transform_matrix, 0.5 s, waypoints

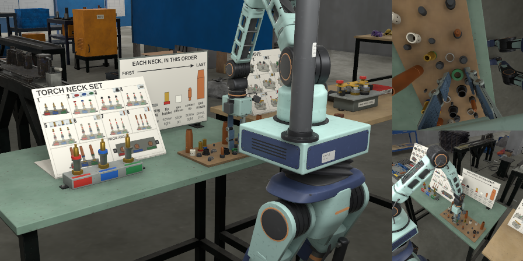R 441 -149 32, 0 0 -100, -100 -1 0, 39. Base. Camera -822 1045 586, 75 -60 -28, -62 -78 0
matrix: 0.012 -1.000 0.001 0.441 -1.000 -0.012 0.000 -0.149 0.000 -0.001 -1.000 0.032; gripper: 0.039
base: 0.000 0.000 0.000

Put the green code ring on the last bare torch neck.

matrix: 0.011 -1.000 0.002 0.441 -1.000 -0.011 -0.001 -0.149 0.001 -0.002 -1.000 0.032; gripper: 0.018
